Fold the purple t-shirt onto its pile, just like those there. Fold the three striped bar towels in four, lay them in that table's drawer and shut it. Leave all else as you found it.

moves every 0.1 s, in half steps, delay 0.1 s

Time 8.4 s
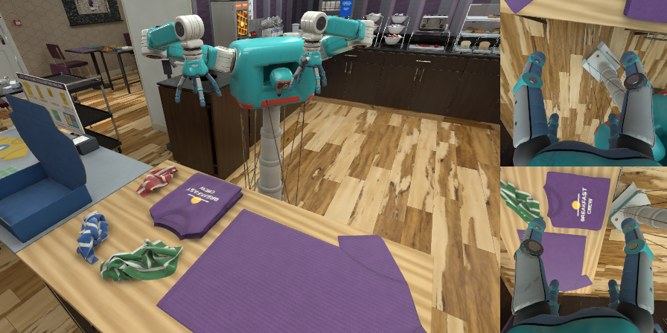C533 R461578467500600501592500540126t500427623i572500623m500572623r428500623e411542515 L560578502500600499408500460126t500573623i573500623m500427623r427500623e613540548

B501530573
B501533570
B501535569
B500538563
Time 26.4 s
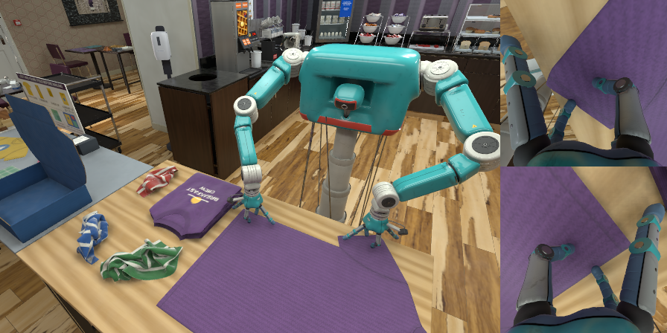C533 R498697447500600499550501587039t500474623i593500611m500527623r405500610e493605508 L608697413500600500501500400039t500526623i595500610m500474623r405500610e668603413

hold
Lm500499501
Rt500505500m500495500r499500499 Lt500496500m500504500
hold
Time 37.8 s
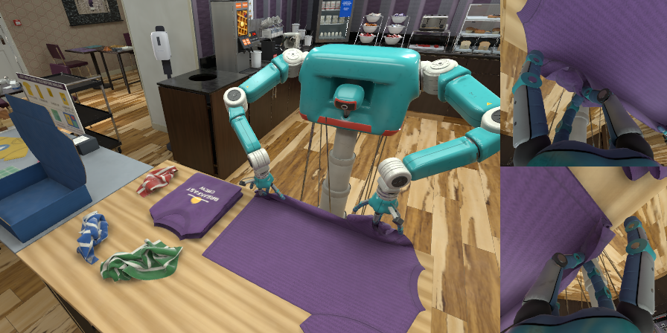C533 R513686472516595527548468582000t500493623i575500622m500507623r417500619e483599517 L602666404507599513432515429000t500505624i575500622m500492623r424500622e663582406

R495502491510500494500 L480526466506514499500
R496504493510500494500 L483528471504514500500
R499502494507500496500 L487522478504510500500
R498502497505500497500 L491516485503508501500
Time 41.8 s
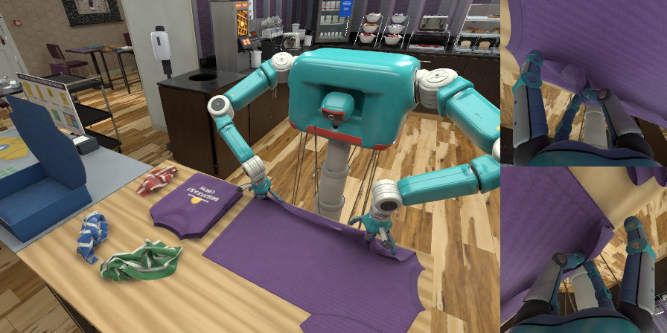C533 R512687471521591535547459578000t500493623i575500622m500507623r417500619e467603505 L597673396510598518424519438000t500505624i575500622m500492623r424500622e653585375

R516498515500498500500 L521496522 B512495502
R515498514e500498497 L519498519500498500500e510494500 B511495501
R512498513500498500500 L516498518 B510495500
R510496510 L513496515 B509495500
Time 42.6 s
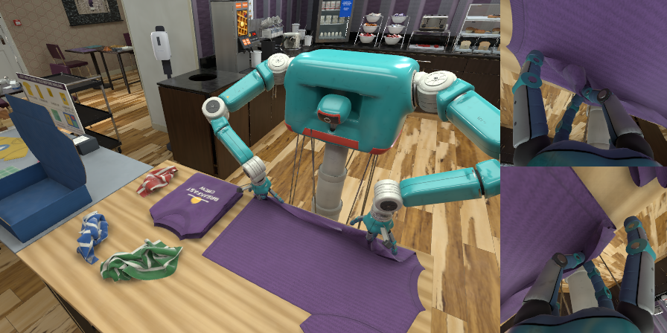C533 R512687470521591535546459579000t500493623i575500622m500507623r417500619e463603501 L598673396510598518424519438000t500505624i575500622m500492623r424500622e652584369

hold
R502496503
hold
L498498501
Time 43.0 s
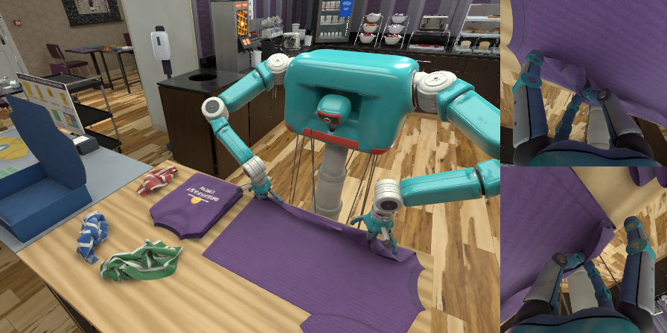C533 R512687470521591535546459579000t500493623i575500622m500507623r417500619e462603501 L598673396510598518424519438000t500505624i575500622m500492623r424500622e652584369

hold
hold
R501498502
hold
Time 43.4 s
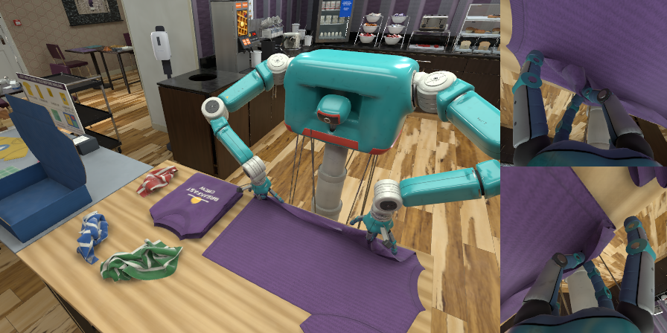C533 R512687470521591535546459579000t500493623i575500622m500507623r417500619e462603501 L598673396510598518424519438000t500505624i575500622m500492623r424500622e652584369

hold
B500500500
hold
hold
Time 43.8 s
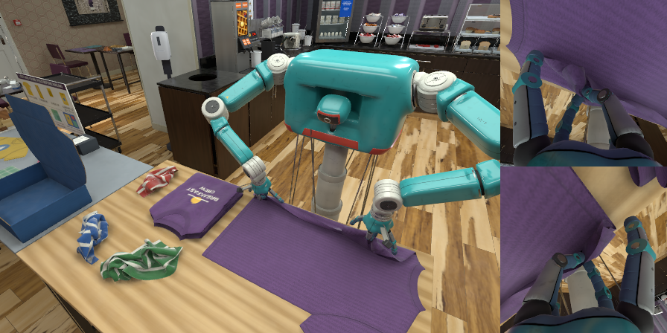C533 R512687470521591535546459579000t500493623i575500622m500507623r417500619e462603501 L598673396510598518424519438000t500505624i575500622m500492623r424500622e652584369

hold
hold
E501503
E505522
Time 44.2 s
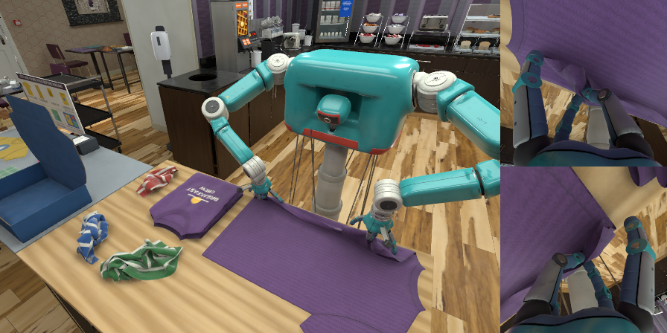C533 R512687470521591535546459579000t500493623i575500622m500507623r417500619e462603501 L598673396510598518424519438000t500505624i575500622m500492623r424500622e652584369

E512551
E518580
E521593
E518584
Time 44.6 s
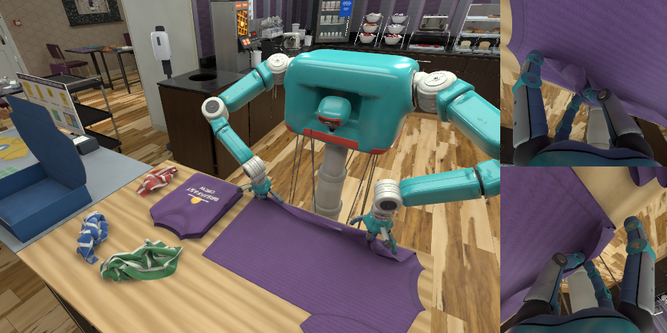C533 R512687470521591535546459579000t500493623i575500622m500507623r417500619e462603501 L598673396510598518424519438000t500505624i575500622m500492623r424500622e652584369

E512555
hold
hold
hold
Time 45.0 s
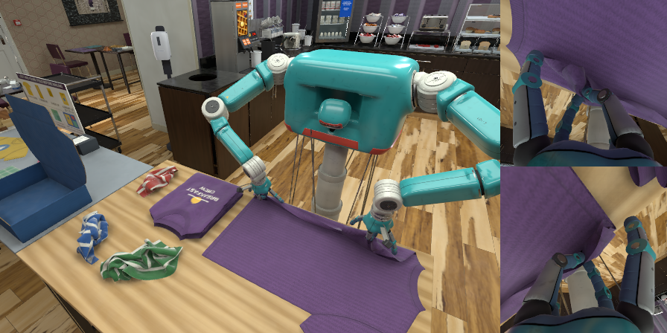C533 R512687470521591535546459579000t500493623i575500622m500507623r417500619e462603501 L598673396510598518424519438000t500505624i575500622m500492623r424500622e652584369

hold
hold
hold
R499498498503500498500 L497504495501502495500
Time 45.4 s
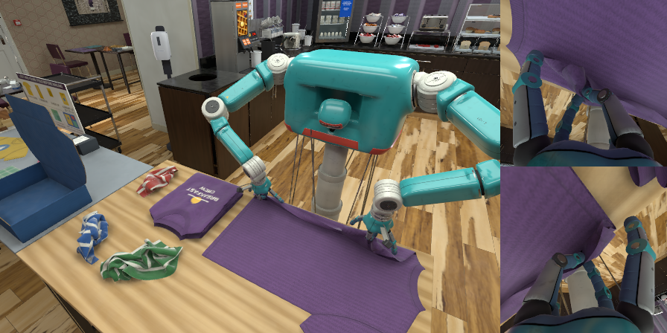C533 R512687470521591535546459579000t500493623i575500622m500507623r417500619e462603501 L598673396510598518424519438000t500505624i575500622m500492623r424500622e652584369

R498498497505500497500 L494510490505506488500
R496500493509500495500 L491516484506510483500
R496504493510500494500 L489522481507512480500
R498504492512500493500 L488526484507512477500
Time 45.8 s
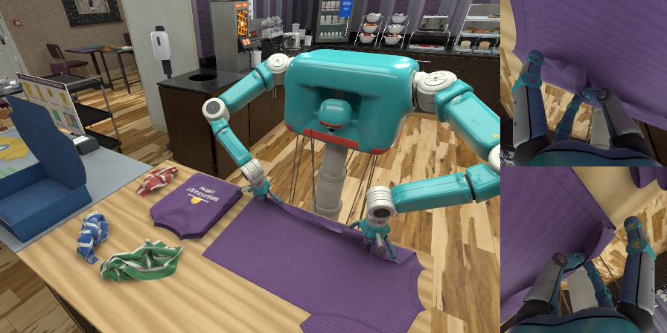C533 R511688469524588541545453576000t500493623i575500622m500507623r417500619e464604499 L596677392523595521423531444000t500505624i575500622m500492623r424500622e643587369

R498504492512498493500 L489528485509510476500
R496506493512498493500 L489530485510510478500
R496506493514500492500 L491534484511510480500
R496508493514500492500 L493534488510510482500
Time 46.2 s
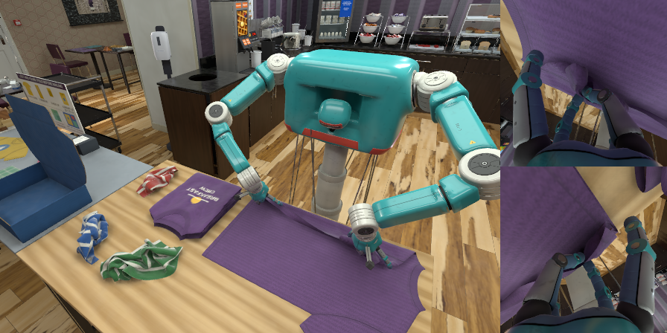C533 R510690467528582549541443571000t500494622i575500622m500507623r417500619e467606495 L594684389541588526426548453000t500505624i575500622m500492623r424500622e630594371

R497508495512500493500 L493532492509508483500
R500506496509500495500 L497526495506506487500
R499504498507500496500 L498520497506504490500
hold
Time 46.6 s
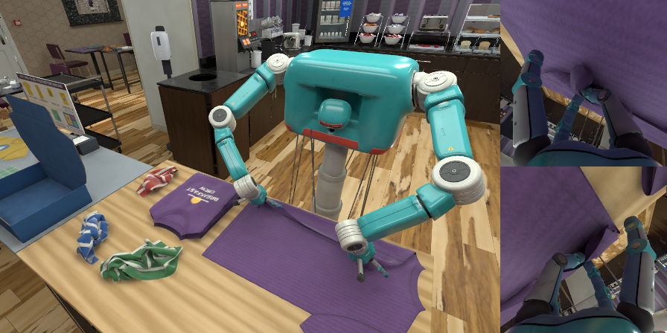C533 R509691466532577555539436566000t500494622i575500622m500507623r417500619e471609492 L593690387551581529430558459000t500505623i575500622m500492623r424500622e622601376

hold
hold
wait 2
R500496500498500501500t500522484m500468472r498500498 L498498501t500475481i501500499m500533472
R499496498497500502500t500512490i506500497m500480483r496500497 L497498499499500503500t500486489i507500497m500521483r494500497
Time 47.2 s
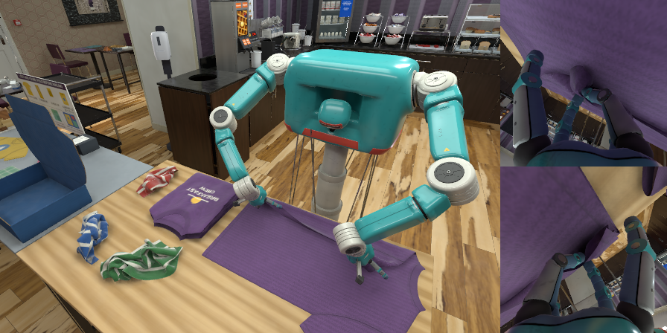C533 R509691466532577555539436566000t500494622i575500622m500507623r417500619e471609492 L593691387551581529430559460000t500505623i575500622m500492623r424500622e621601376

R498496497497500502500t500493498i514500492m500503496r490500493 L497496499498500504500t500507498i514500492m500498496r487500493
R499496498497500502500t500482501i516500490m500518500r490500493 L499494498498500504500t500517500i518500488m500483500r485500491
R501496497495500503500t500479502m500521501 L497496499t500522500m500480501r489500493
R499496498495500503500i509500493r497500497 L497496499499500503500t500518501i509500493m500482503r492500493
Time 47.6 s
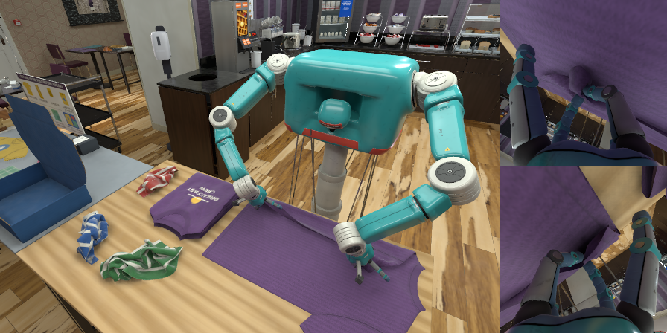C533 R509691465531579553540438568019t500482622i589500614m500515621r410500614e470608492 L592690387549582528429557459017t500515623i589500614m500485621r412500615e622601376

R498496497497500502500t500494501i506500495m500508501r497500497 L497496499498500504500t500508500m500492501r493500494
R498496497497500502500t500499500r495500495 L497496499498500504500t500501500i503500498r497500497
R499496498495500503500t500501500 L497496499498500504500t500499500r497500497
R499496498 L497496499498500504500r497500497
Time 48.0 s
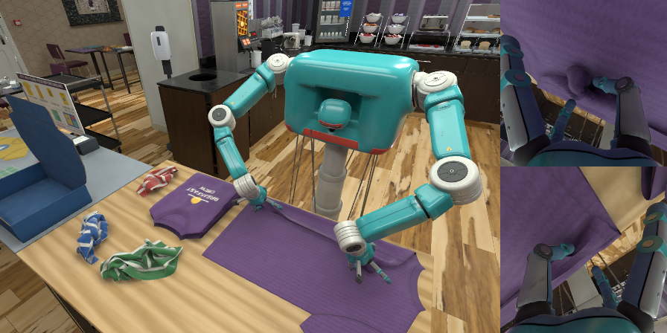C533 R508691464529581551541441570041t500473623i595500609m500527623r406500610e469607493 L591690386547584527427554458040t500527623i596500608m500473623r407500611e623600375

R499496498497500502500 Lr498500498
R501496497495500503500r499500500 L497496499499500503500r498500498
R499496498 L497496499498500504500
R498496497497500502500 L497496499498500504500r495500496
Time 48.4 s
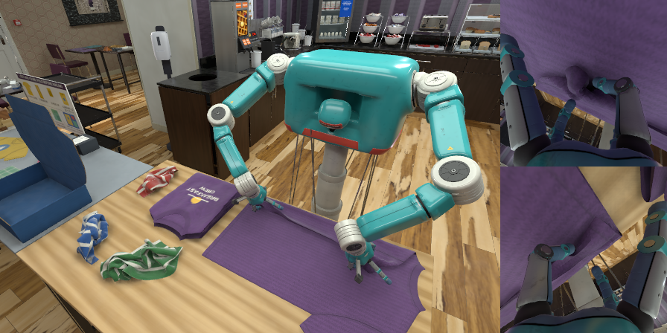C533 R508691463528583548542444572040t500473623i596500609m500527623r403500608e469607493 L590690386545585526426552458040t500527623i597500608m500473623r409500613e623599375

R498496497495500503500 L499496498499500503500
R499496498 L497496499499500503500
R500496500498500501500 L498496501499500503500
hold
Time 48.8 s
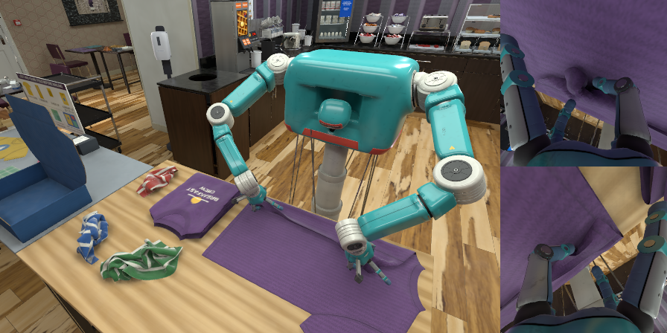C533 R508690462527585546543447573040t500473623i596500609m500527623r404500608e468606493 L590690386543587525425550457040t500527623i597500608m500473623r405500609e624599374

hold
hold
R500500504493500504500 L506500506496498505500
R502502508484500509500 L508502509491498512500
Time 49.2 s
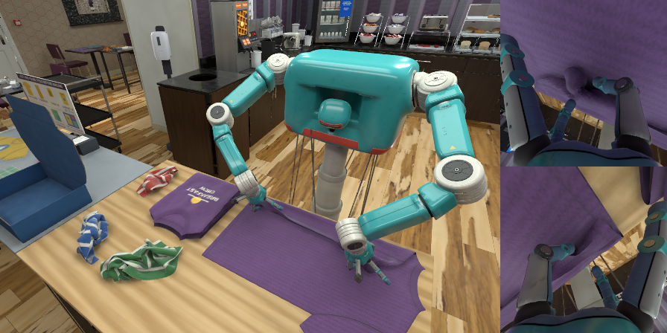C533 R507691462526586544543449574040t500473623i596500609m500527623r404500608e467606494 L590690386542588524424548456040t500527623i597500608m500473623r404500609e625598374

R505502513479500512500 L510502513488496519500
R505502513476500514500 L509502516487496521500
R504504511474500515500 L509504516486496524500
R503504510472500516500 L507506512486494524500
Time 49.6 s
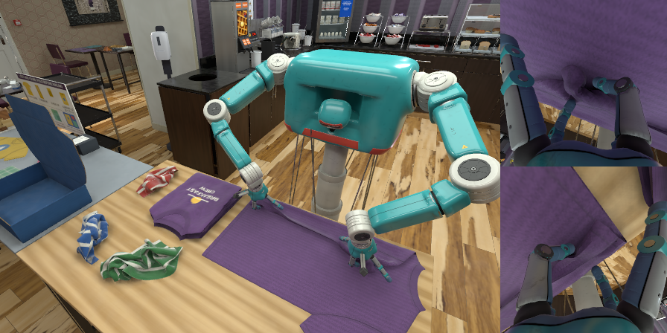C533 R508692464516594529547467582040t500473623i596500609m500527623r404500608e463604499 L591691388527595516419531450040t500527623i597500608m500473623r404500609e633596372

R502506508472502516500 L508506509486494524500
R501508506474500515500 L506508506485494525500
R502508503474500515500 L505510504484494524500
R501506502474500515500 L505510504484496524500
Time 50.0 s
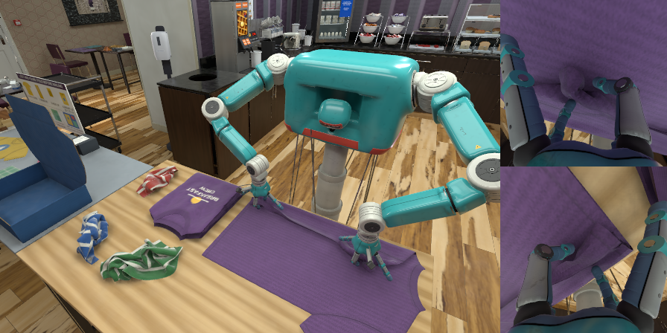C533 R508694465505599509550490586040t500473623i596500609m500527623r404500608e462604505 L592694389509599506418511444040t500527623i597500608m500473623r404500609e642596371

R499504498483500510500 L500506500488498519500
R496500493490500506500 L495500496494498510500
R490498483 L484498489
R485498474 L473498481e476498498
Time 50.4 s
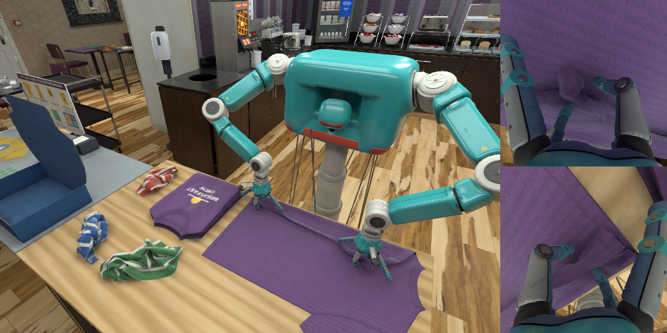C533 R507695463500600500551500586040t500473623i596500609m500527623r404500608e462605506 L591695388500600500418500443040t500527623i597500608m500473623r404500609e645597372

R482498466 L465498476e468496498
R480498466 L466498474
R480496466 L467498475
R481496467 L470496476
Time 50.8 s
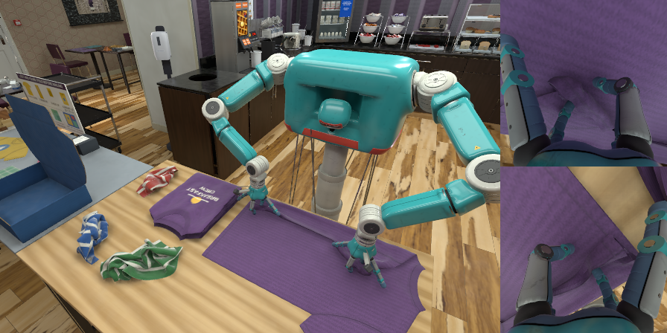C533 R503695456500600500550500586040t500473623i596500609m500527623r404500608e462604503 L583695383500600500418500443040t500527623i597500608m500473623r404500609e639597372

R483496468499500498500 L472496480
R483496471e503492482 L474496480
R484496472e502490480 L475496482
R484494472 L475496482
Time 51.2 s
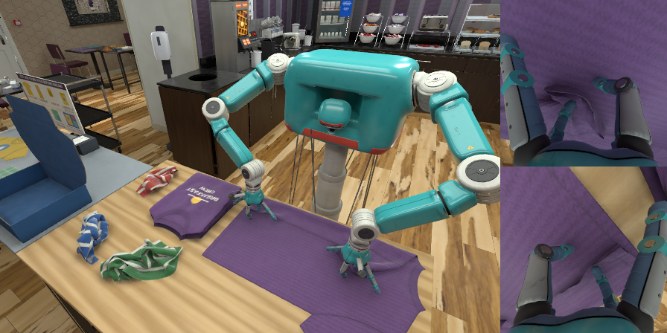C533 R499695449501600499551500586040t500473623i596500609m500527623r404500608e463602499 L577695378500600500418500443040t500527623i597500608m500473623r404500609e634597372

R485494474 L476494484
R486494476 L479492484
R490494483 L486494488
R493494488 L490496492
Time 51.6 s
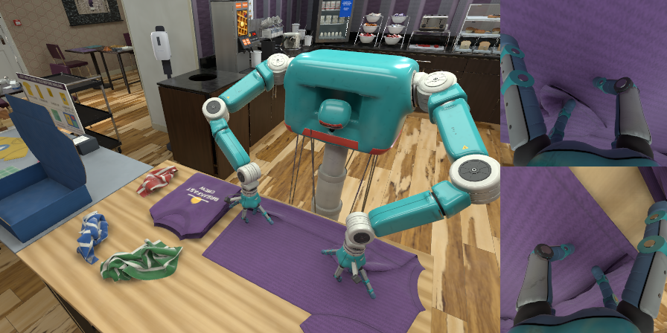C533 R496694443501600499550500586040t500473623i596500609m500527623r404500608e464602496 L573694374500600500418500443040t500527623i597500608m500473623r404500609e631597372

hold
R499498498
L501498502
hold
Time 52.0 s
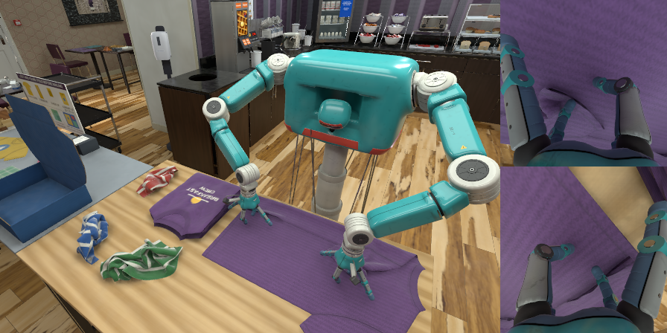C533 R495694442501600499551500586040t500473623i596500609m500527623r404500608e464601496 L572694374500600500418500443040t500527623i597500608m500473623r404500609e630597373

Rt500501500m500499500 Lm500501500
R500490496t500505500m500495500 L500490496t500495500m500505500
R494478485500498500500 L494480485498502501500
R486470471501496502500t500501500m500499500 L488470475498506501500t500497500m500502500
R479466461501496502500t500506497i499500501m500490496r501500501 L483466468500508500500t500494498i499500501m500510497r501500500
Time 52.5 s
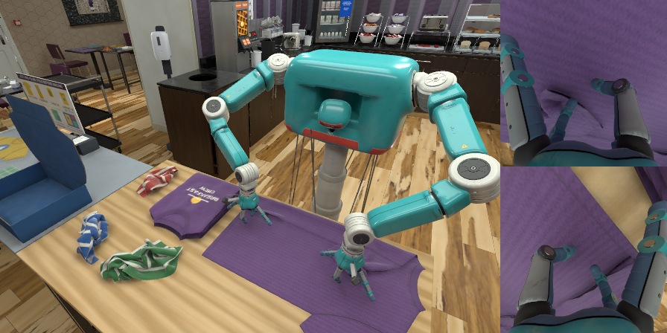C533 R493690439500600500549500587032t500478623i596500609m500523623r404500608e464599494 L570691371500600500417500445032t500522623i597500608m500477623r404500609e630595372

R477466453500496500500t500501500i501500500m500499500r501500500 L482468462500506500500t500499500i499500500m500502500r500500499
R477472449500496500500t500505498i499500501m500492497r501500501 L481474460500504500500t500494498i499500501m500509497r501500500
R477480449500496500500t500508497i496500504m500488495r503500503 L481480460500504500500t500502501i501500499m500498501r497500497
R476484447500496500500t500511495i495500504m500485493r505500504 L481484460500504500500t500502501m500497501r497500497
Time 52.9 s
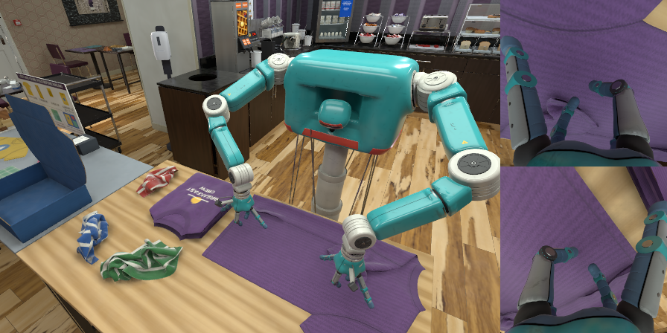C533 R488685428500600500546500589018t500483621i595500610m500515620r406500611e466597488 L566685362500600500415500448022t500518622i595500610m500483621r408500612e627593371

R477486449500496500500t500496502i501500499m500506503r498500498 L482486462498504501500r494500495
R479490452i503500497 L481490465
R483492459500498500500 L486492471499502498500r497500497
R487496470 L490494478r498500498
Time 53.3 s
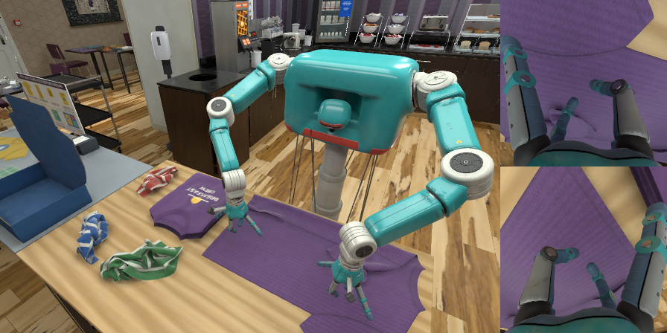C533 R483683417500600500545500590025t500480622i595500609m500519622r405500610e472597481 L562683354500600500414500450029t500521623i595500610m500479623r404500609e622593373

R493498483 L495496487
hold
R500496500
hold
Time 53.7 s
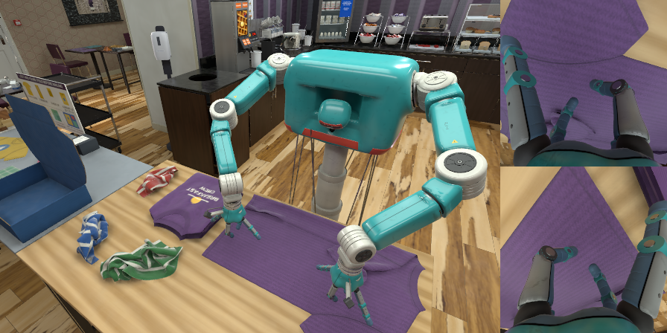C533 R482683415500600500544500590028t500479623i596500608m500521623r404500609e473597479 L562683352500600500414500450029t500521623i595500610m500479623r405500610e621593373

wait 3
R501496502
hold
Re496502500 Le502500496
Re491506501 L500496500e505502492
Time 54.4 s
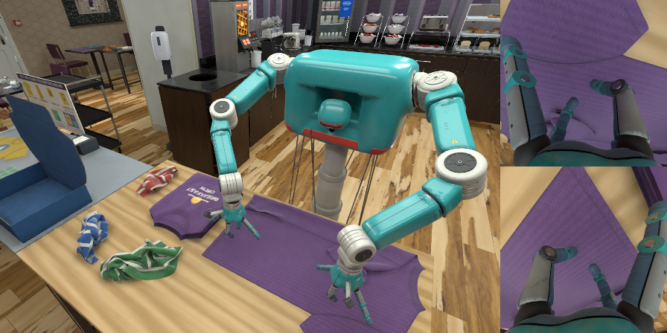C533 R482683415500600500544500590028t500479623i596500608m500521623r404500609e473597479 L562683352500600500414500450029t500521623i595500610m500479623r405500610e621593373

R501496502e490508503 Le508506493
Re490508503 Le510508494
Re490510503 L501494502e509508492
Re489514504 Le509510492
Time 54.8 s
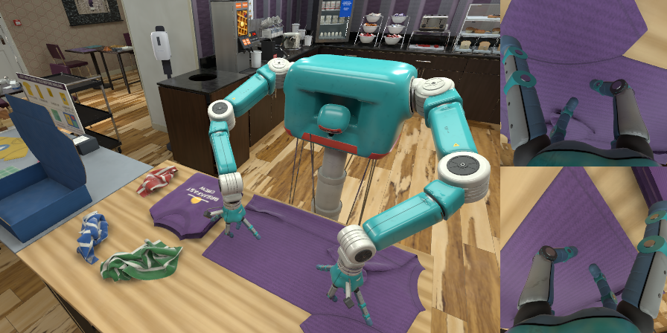C533 R482683415500600500544500590028t500479623i596500608m500521623r404500609e471599479 L561683352500600500414500450029t500521623i595500610m500479623r405500610e622595371

Re488514503 Le511510491
Re488514503 Le511512491
R503494501e489516504 Le511514491
Re489516504 Le511514491
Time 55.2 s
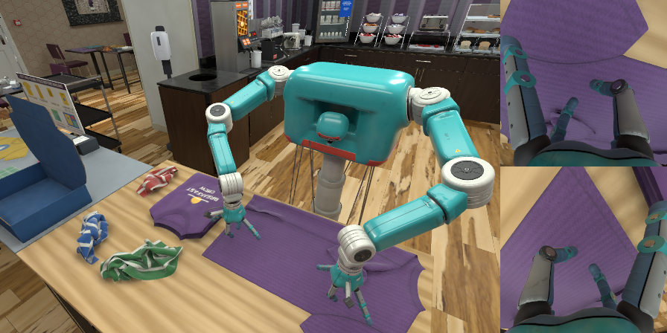C533 R482683415500600500545500590028t500479623i596500608m500521623r404500609e468602480 L561683352500600500414500450029t500521623i595500610m500479623r405500610e624598369

R501496502e489518504 Le511516491
Re489518504 Le512518493
Re489518504 Le510516494
Re490518503 L503496501e510516494
